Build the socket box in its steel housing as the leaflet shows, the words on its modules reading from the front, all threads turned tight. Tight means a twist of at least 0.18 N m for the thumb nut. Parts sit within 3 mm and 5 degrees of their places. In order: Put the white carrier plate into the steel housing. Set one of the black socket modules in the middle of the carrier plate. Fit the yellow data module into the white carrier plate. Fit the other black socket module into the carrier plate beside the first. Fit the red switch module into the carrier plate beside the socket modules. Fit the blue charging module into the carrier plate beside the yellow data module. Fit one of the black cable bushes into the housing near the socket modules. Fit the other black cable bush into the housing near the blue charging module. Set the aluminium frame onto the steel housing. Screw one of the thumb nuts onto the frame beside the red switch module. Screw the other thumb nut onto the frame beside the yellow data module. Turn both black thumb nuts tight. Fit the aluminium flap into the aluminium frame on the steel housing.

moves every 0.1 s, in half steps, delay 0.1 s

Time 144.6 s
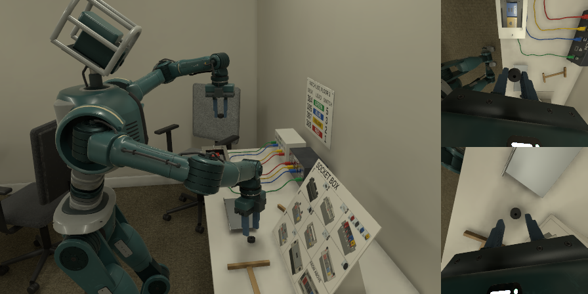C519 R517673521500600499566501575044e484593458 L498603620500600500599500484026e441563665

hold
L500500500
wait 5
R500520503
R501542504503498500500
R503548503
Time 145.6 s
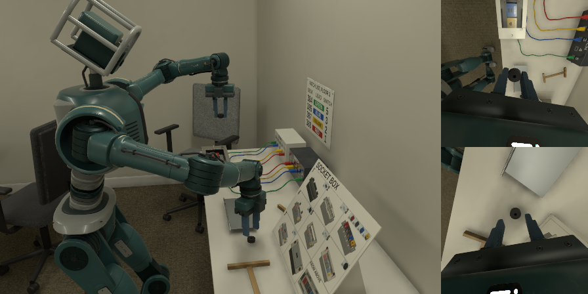C519 R517674521500600499566500575044e484594459 L498603620500600500599500484026e441563665

R501540501
R499522501
R500508500
hold
hold
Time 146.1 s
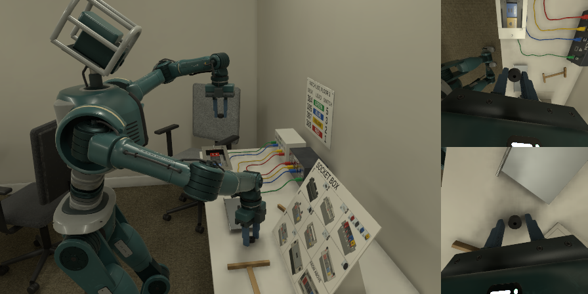C519 R518683521500600501566500575044e483599461 L498603620500600500599500484026e441563665

R500500500500500500493
hold
R500500500500500500493
R500500500500500500493
hold
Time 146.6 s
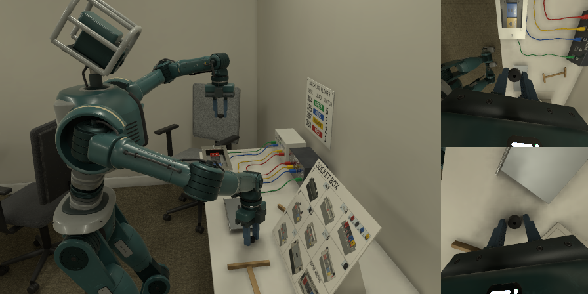C519 R518683521500600501566500575033e483599461 L498603620500600500599500484026e441563665

R500498500500500500493
hold
R500500500500500500493
hold
R500500500500500500493
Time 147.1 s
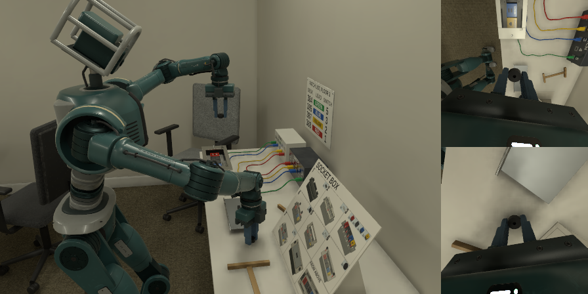C519 R518683521500600501566500575025e483599461 L498603620500600500599500484026e441563665

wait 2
R497472503500488500500
R493446507500474500500
R487432510500456500500
R484430513500442500500
R484428513500436500500
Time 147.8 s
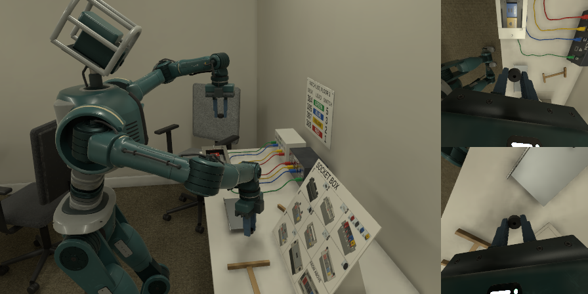C519 R516673523500600501550499587025e484593459 L498603620500600500599500484026e441563665

R482428513499434501500
R482430513499432501500
R483432514500434500500
R486438511500442500500
R487448510499452501500
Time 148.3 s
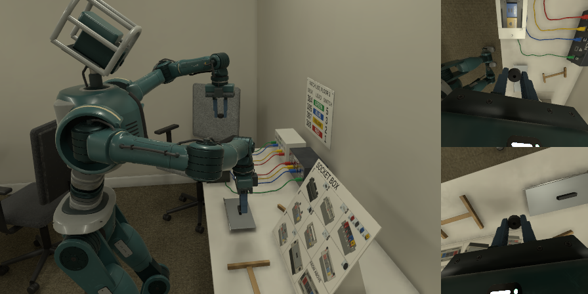C519 R511653526500600501490499599025e485583457 L498603620500600500599500484026e441563665

R493470507499472501500
hold
hold
hold
hold
B500502499
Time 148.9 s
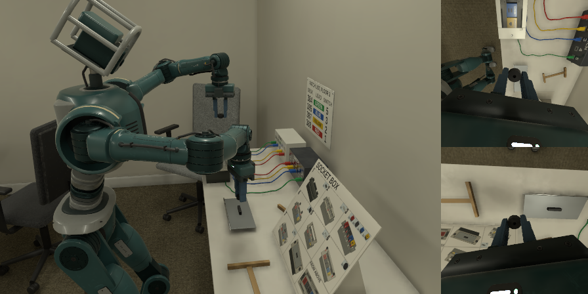C519 R510646528499600500467500595025e485580457 L498603620500600500599500484026e441563665

B499505499
R500500500 B499508498
B499510497
B498512497
B498515497
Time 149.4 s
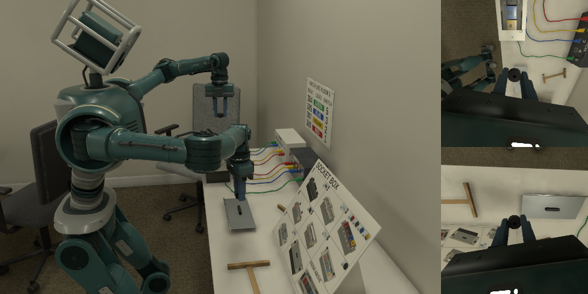C519 R509646530499600500468500595025e484580460 L498603623500600500599500483026e441563668

B498517496
B498520495
B497522494
B496524493
B496525493
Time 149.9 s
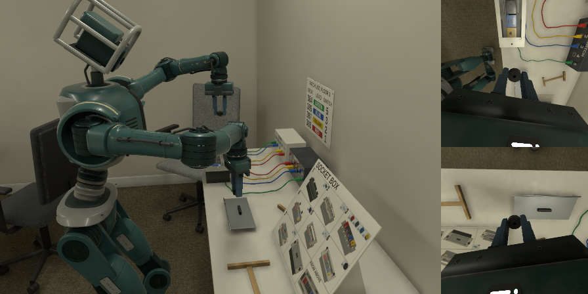C519 R507646539499600500470499595025e480580470 L497603632500600500598500481026e441563679

B497527493
B497529493
B496531492
B495533492
B495535491
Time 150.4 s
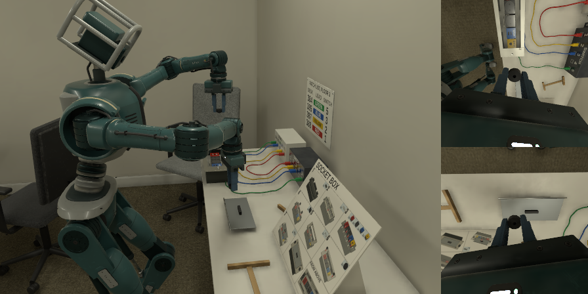C519 R504646551499600500473500596025e474580484 L497603644500600500598500479026e442563694

B496535491
B496536491
B495538490
B495538490
B495538490
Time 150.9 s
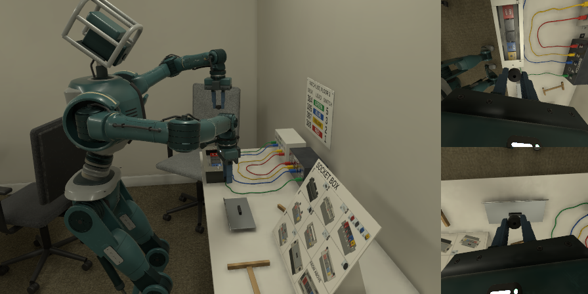C519 R500646567499600500476500597025e469580501 L497603661500600500597500475026e444563712

B495539490
B495540489
B495540490
B495540490
B495540490
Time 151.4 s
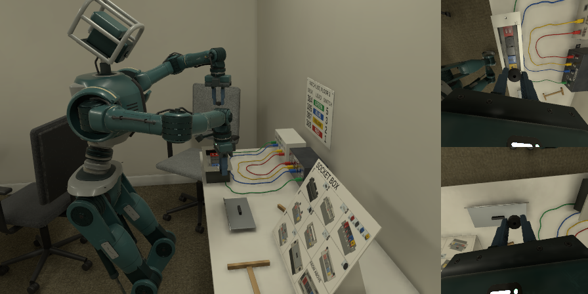C519 R498646583499600500480500598025e464580516 L497603676500600500596500472026e446563728

B495540490
B495540490
B495538490
B495538490
B495537490
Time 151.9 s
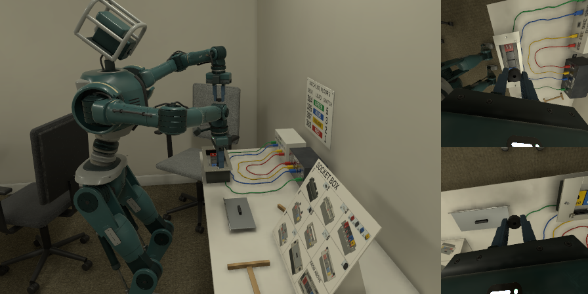C519 R495646602499600500484500599025e458580539 L499603695500600500595500468026e450563751

B495535491
B495534491
B496533492
B496532492
B496530492
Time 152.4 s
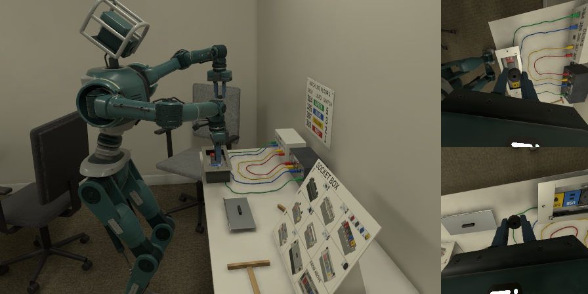C519 R493646617500600500487500599025e455580555 L500603711500600500594500465026e454563768

B496528492
B497526493
B497524494
B497523495
B497521495
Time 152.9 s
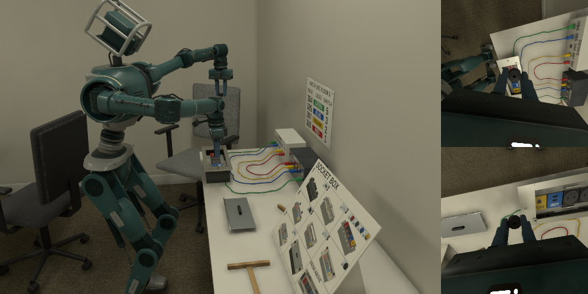C519 R493646629499600500490500599025e452580567 L502603722500600500593500462026e457563780

B498518495
B498515496
B498513497
B499511497
B499508497
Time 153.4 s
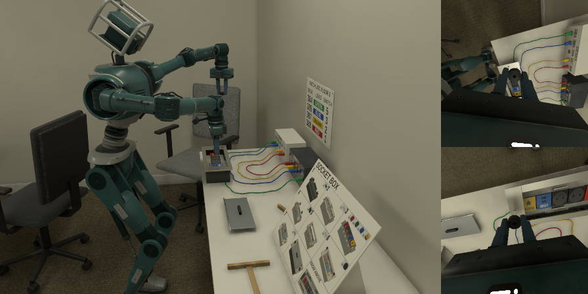C519 R492646636499600500491500600025e451580574 L503603729500600500592500461026e458563786

B499506498
hold
hold
hold
R501526490500502500500 L493530484500506500500
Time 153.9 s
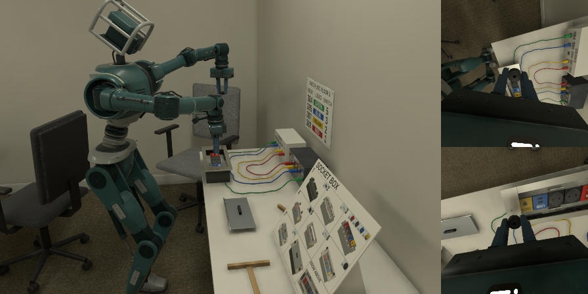C519 R492646638500600500492500600025e451580576 L503603731500600500592500460026e459563789

R503550480500504500500 L483562469500510500500
R503556480 L478582460500514500500
R503548483500502500500 L476590456500516500500
R501528493 L476592456500516500500
R500510497 L475594455497516500500
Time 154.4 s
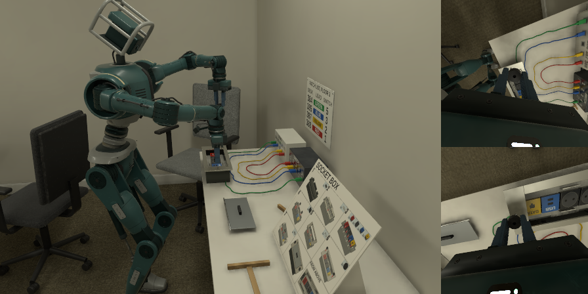C519 R493658634499600500494500600025e450586575 L498622722500600501587501450026e463569786

L476592456497516500500e523522478
L475594455500516500500e527526473
L475592455500516500500e528534469
L476590456500514500500e530538465
L482578465499512499500e521534470
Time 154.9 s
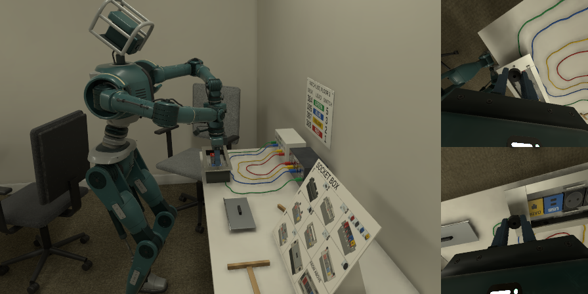C519 R493659634499600500494500600025e450586575 L492647709499600500578501437026e471578777

L486564474499508499500e516526476
L493536487500504500500
L499512496500502500500
hold
hold
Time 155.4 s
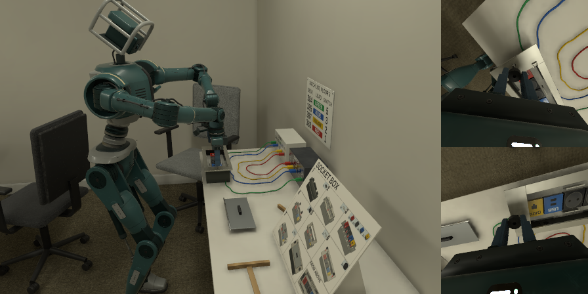C519 R493658634499600500494500600025e450585575 L489659705500600500574500433026e473582774

hold
L500498500
hold
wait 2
R504512507501500501500 L503510509499498501500
R508522511503498503500 L506520514
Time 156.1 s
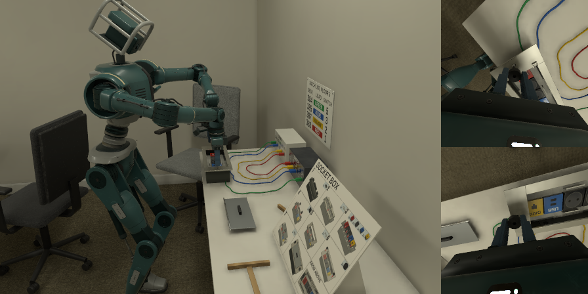C519 R493658634499600500494499600025e450585575 L489659705500600500574500433026e473582774

R507524510 L506524511499498501500
R503518503 L503520503
R501512499
L501516501
R501506499
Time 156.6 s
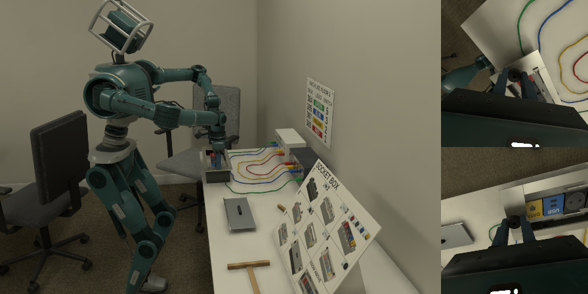C519 R494663636498600502493498600024e451588577 L490661707499600499575500434026e472583775

hold
hold
L500508503
L501504501
R501506499500500500500 L500504500
L500504497
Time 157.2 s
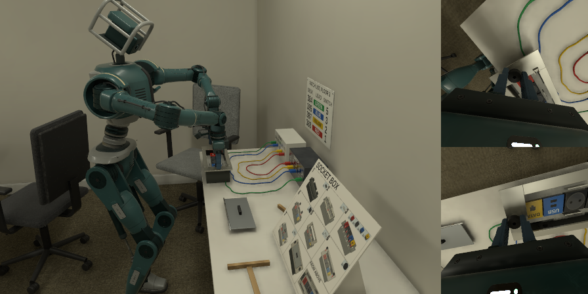C519 R494663636498600502493498600024e451588577 L490662707499600499575500434026e472583775

L503504497
L504504499
L503504503
L503504506
L500504506
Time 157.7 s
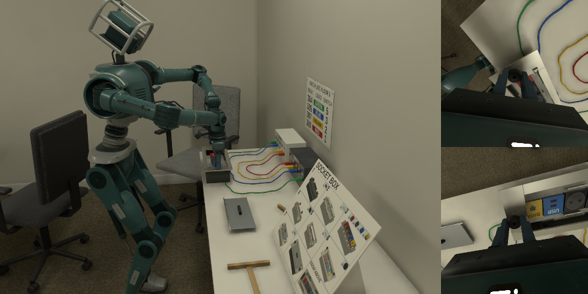C519 R494663636499600502493498600024e451588577 L490662707499600499575500434026e472583775

L497504503
L496504501
L494504500
L497504497
L499502496
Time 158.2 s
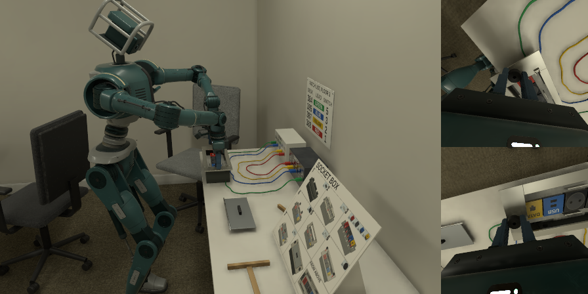C519 R494663636498600502493498600024e451588577 L490662707499600499575500434026e472584775

L501500496
L503500494
L503500497
L503500500
hold
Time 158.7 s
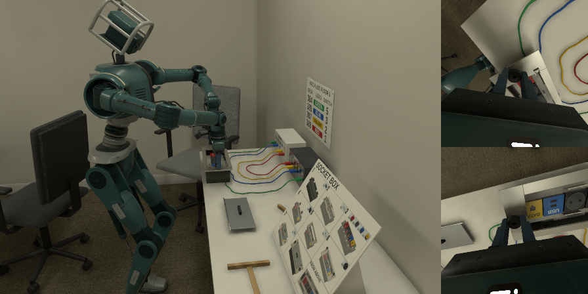C519 R494663636498600502493498600024e451588577 L490662707499600500575501434026e472584775

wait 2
L500504500
L500508500
hold
L500504500
hold
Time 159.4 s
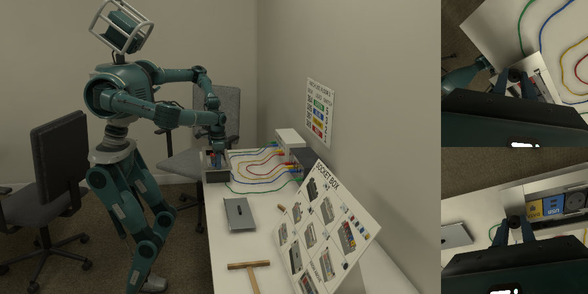C519 R494663636498600502493498600024e451588577 L490663707499600499575500434026e472584775

hold
R501506499500546500500 L500500500500548500500
R501506499500594500500 L500500500500594500500
R501506499501612499500 L500500500500610500500e504488496
R500506500501614499500 L500500500500612500500
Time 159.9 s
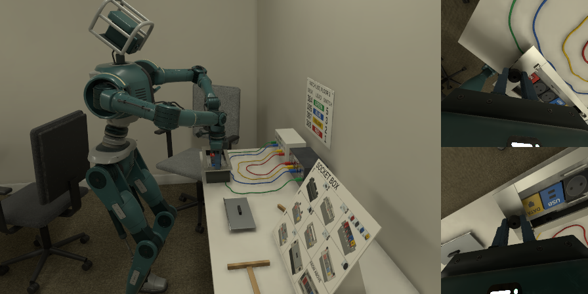C519 R494663635499600502537499593024e450589576 L490663707498600500539501408026e473583774

R500506500503614500500 L500500500500612500500
R500506500503616500500 L500500500499612499500e504488493
R501506501503616500500e499504499 L500500500499614499500
R501506501501614499500 L499500501500614500500
R501506501501614499500 L499500501500614500500
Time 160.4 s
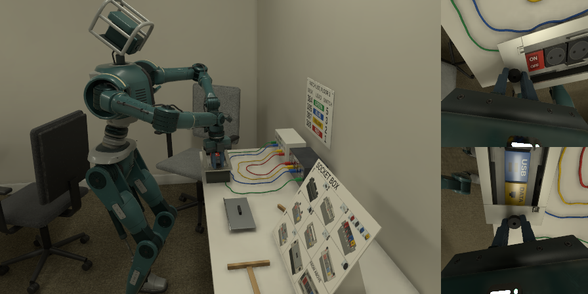C519 R494663635501600502597498523024e449591575 L490663707499600501448501415026e474581773

R501506501501616499500 L499500501500612500500
R503506503501616499500 L499500501500612500500
R503506503501614499500 L499500501499612499500e501488499
R504506501503614497500 L499500501499614499500
R503504500501616496500 L499500501501614499500
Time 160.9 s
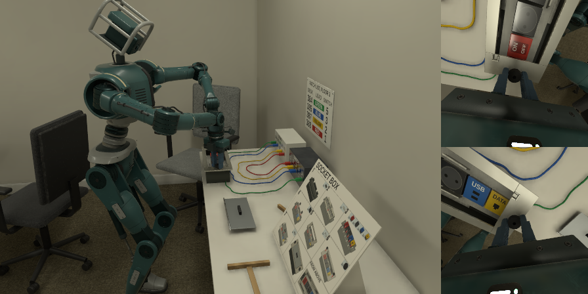C519 R493663635501600499560499420025e449594576 L490664707501600501401501514026e474578773

R503504500500616497500 L499500501501614499500
R503504500501614499500 L499500501500614500500e500488497
R503504500500614497500e501510504 L499500501500612500500
R503504500499616499500 L499500501499612499500
R503504500500616500500 L499500501499614499500
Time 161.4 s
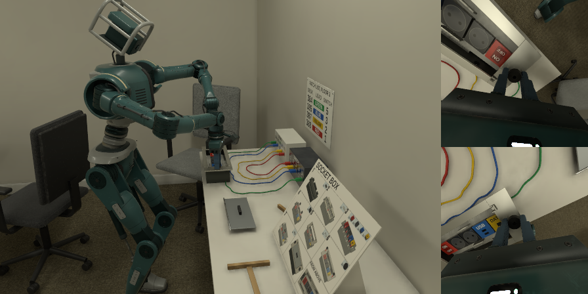C519 R493663636501600498458498409024e449597577 L490664707502600500465501594026e474576773

R501504499501614499500 L499500501500614500500
R501504499501614499500 L499500501500612500500e500488500
R501504499500616500500 L499500501500612500500
R501504499500614500500 L500500503500612500500
R501504499500606500500 L500500503500604500500
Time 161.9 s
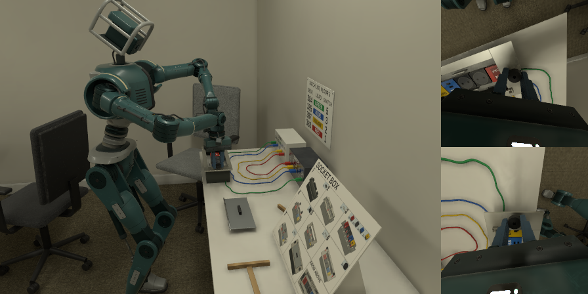C519 R493663636499600498402498482024e448600578 L490664707501600498556501583026e474574772

R501504499500568500500 L500500503500566500500
R501504499500526500500 L500500503500524500500
hold
hold
R500504497500500500510 L500500503500498500510
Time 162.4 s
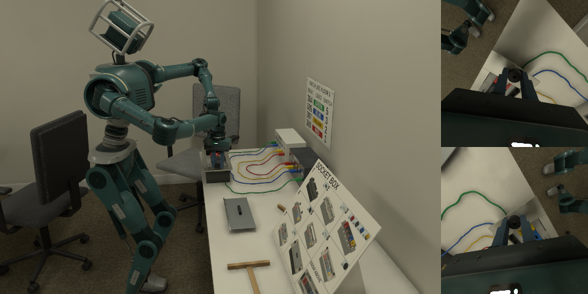C519 R493663636498600499405498532024e447603578 L490664707500600498590501545026e474574772

L500500503500498500508
hold
L500500500
R500500500500494500500 L500500500500492500500
R501500501500454500500e504486499 L500500500500454500500e501496496
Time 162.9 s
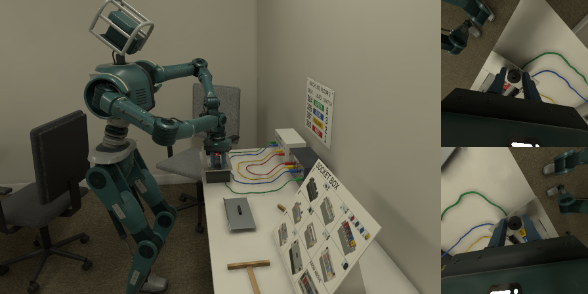C519 R493664635498600499405498532034e447603578 L490664707500600498589501546034e474574773

R501498501501410499500 L500500497501410501500
R501496501501392499500 L500500497501392501500
R500498500500388500500 L500500500501388501500
R500498500500388500500 L500498500501386501500
R500498500501388499500 L500500500501386501500e501500499
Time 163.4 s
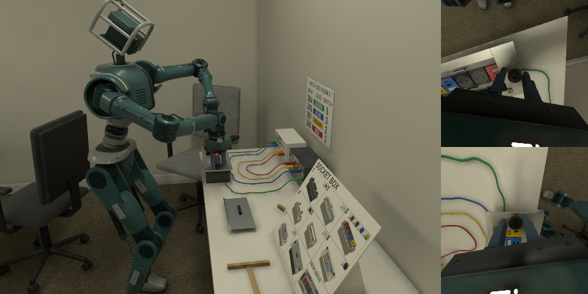C519 R494663636499600499414499449034e448599577 L490663707501600499523501597034e474576772

R500498500503388500500 L501500499501388501500
R500500500501388501500 L501500499500388503500
R500500500500388500500 L500500500499388501500
R500498500500388500500 L500500500500388500500
R500500500500388500500 L500500500500390500500e500502500
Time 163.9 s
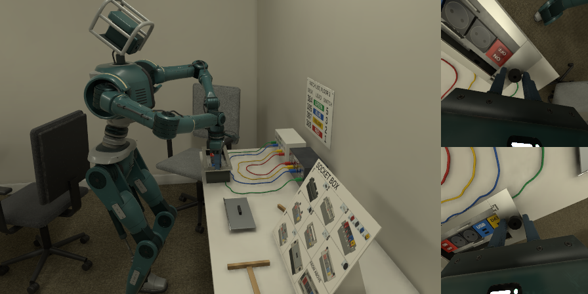C519 R494663636500600500502500400034e449596576 L490663707500600499426500568034e474578773

R501500499500388500500 L500500500501388501500
R500500500499388501500 L500500500501388501500
R500500500499388501500 L500500500500388500500
R501500501500388500500 L500500500500388500500e497508506
R500500500500388500500 L499500499499388501500
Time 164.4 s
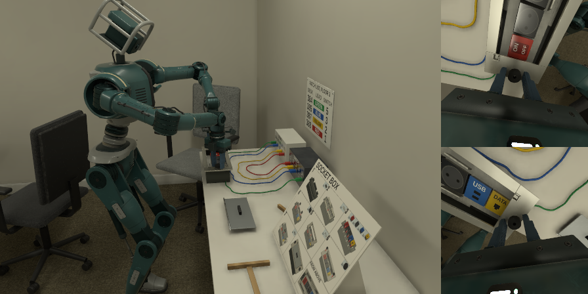C519 R494663636500600500583500444034e449593577 L490663707500600500402500479034e474579773

R500500500500388500500 L500500500500388500500e499506501
R500500500500388500500 L500500500500388500500
R500500500500388500500 L500500500500388500500
R500500500500388500500e504484501 L500500500501388501500e499506501
R500500500500388500500 L500500500501388501500
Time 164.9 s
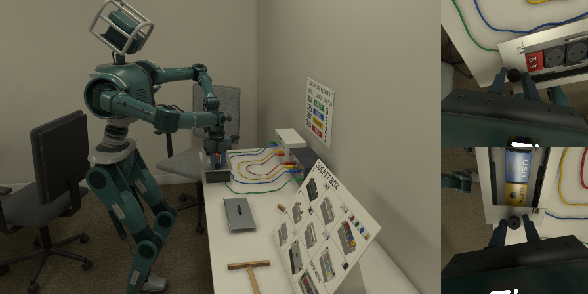C519 R494663636500600500590500544034e450591577 L490663707500600500470500405034e473582774

R500500500500388500500 L500500500500388500500
R500500500499388499500 L499500501500388500500e497508503
R500500500497388500500 L500500500499388501500
R500500500499388501500 L500502500499388501500
R500500500499396501500 L500502500501396501500e500506500
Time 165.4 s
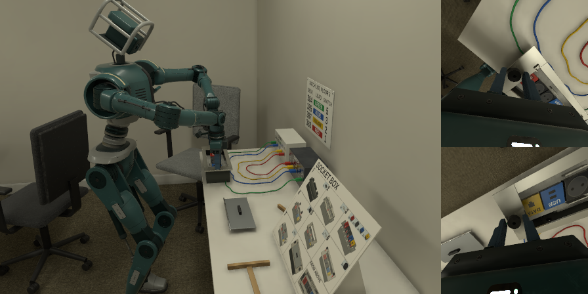C519 R494663636500600500495500600034e451588577 L490663707500600499576500434034e472584775

R500500500500434500500 L500500500501434501500
R500500500500476500500
L500500500500496500500
L500500500
hold
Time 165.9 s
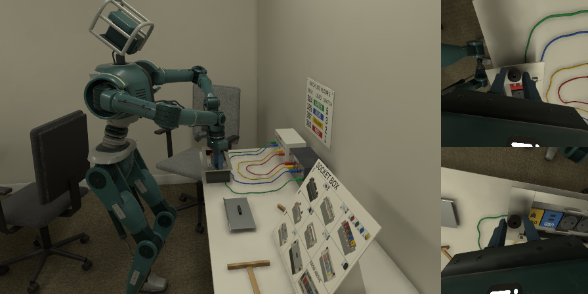C519 R494663636500600500456500590034e451587577 L490663707500600500595500469034e472585775

R500500500500502500493 L500500500500502500493
hold
R500500500500500500500 L500500500500500500493
R500500500500500500493 L500500500500500500493
hold
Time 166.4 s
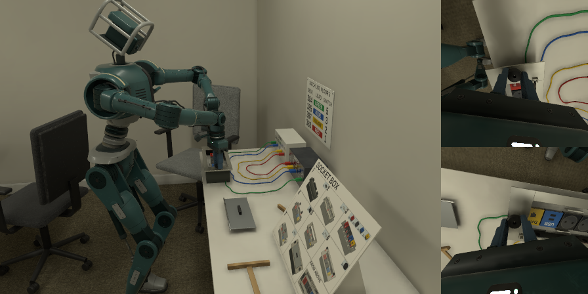C519 R494663636500600500456500590025e451587577 L490663707500600500595500469027e472585775

R500500500500500500493 L500500500500500500493
R500500500500508500500 L500500500500508500500
R500500500500546500493 L500500500500546500500
R500500500500588500500 L500500500499588499500
R500500500501608499500 L501500499499610499500e503490497
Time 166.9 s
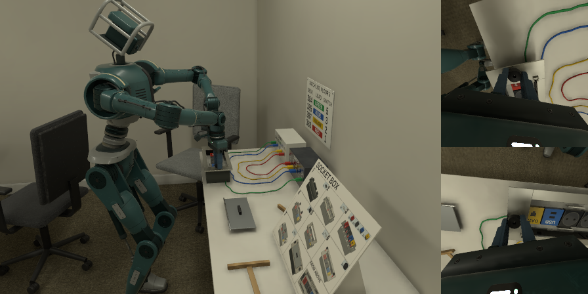C519 R494663636500600500479500598024e451588577 L490663707500600500585500447026e472584775

R500500500501612499500 L501500499500614497500
R499500501501612499500 L501500499500614497500
R499500501501612499500 L501500499499614499500e503486497
R500500503501612499500 L501500499499614499500
R500500503501612499500e499502499 L503500497499612499500
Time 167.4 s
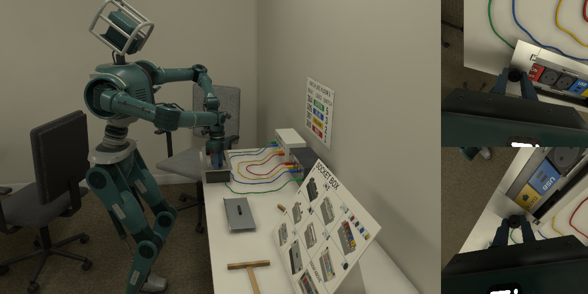C519 R494663635500600499574501567024e450591577 L490663707500600500495500400026e473581774

R500500503501612499500 L503500497499612499500
R501500504501610499500 L503500497499612499500
R501500504501612499500 L501500496499614499500e503490497
R501500504500612497500 L501500496499614499500
R501500504500610497500 L501500496499612499500
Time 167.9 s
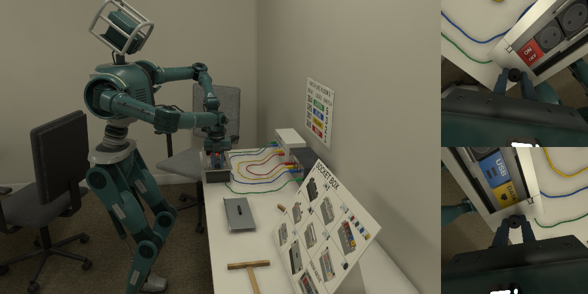C519 R493663635499600499598501479024e450592577 L490664707500600501416500446026e474580773

R503500506501612496500e499508501 L501500496499614499500e501490496
R504500504501612496500 L501500496499612499500
R504500504501612496500 L500500497499612499500
R504500504500612497500 L499500496499614499500e501492496
R506500503500612497500 L499500496499614499500
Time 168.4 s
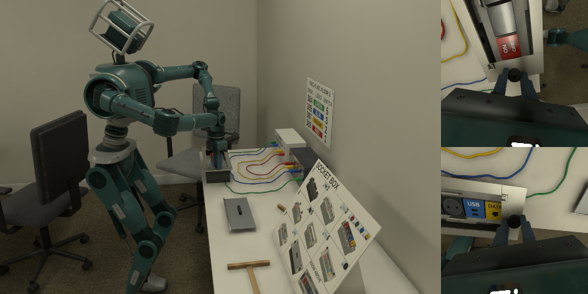C519 R493663635499600500520500402024e449595577 L490664707501600500417500556026e474577772

R506500503500612497500 L499500496499614501500
R504500501500610497500 L499500496499612501500e503488494
R504500501500612497500 L499500499499614501500
R504502501500614497500 L499500499500614500500
R504502501500614497500e499510501 L499500499499614499500
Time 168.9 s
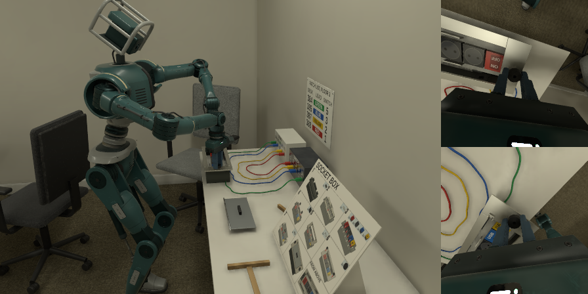C519 R493663636499600500425499434024e448599577 L490664707500600500508500600026e475575771

R503502500500612497500 L499500499500614500500
R503502500500610497500 L499500499500612500500e501492496
R503502500500604497500 L499500499500604500500
R503502500500566497500 L500500500500566500500
L500500500500524500500
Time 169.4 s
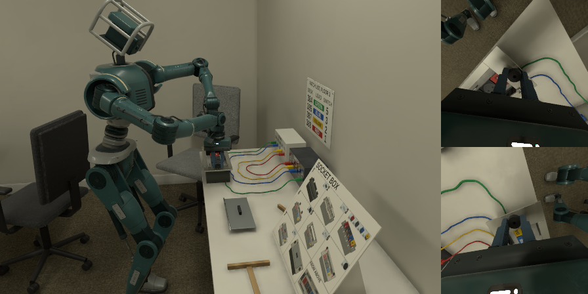C519 R494663636499600500402499520024e447602577 L490664707500600500585500552026e475574771

hold
R501502499500500500500
hold
hold
R501500499500500500510 L500500500500500500510
L500500500500500500508
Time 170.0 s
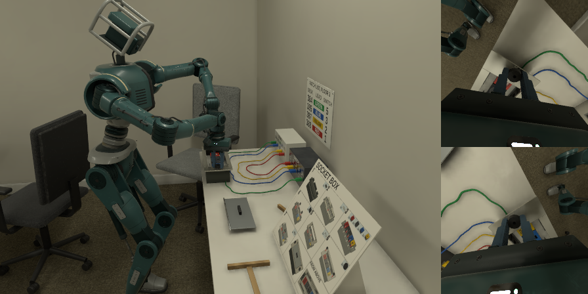C519 R494663636499600500405499530025e447602577 L490664707500600500590500543026e475574771

hold
hold
R500500500499492499500 L500500500500492500500
R500500500500452500500 L500500500500452500500
R499500501500412500500 L500500500500410500500e500502500
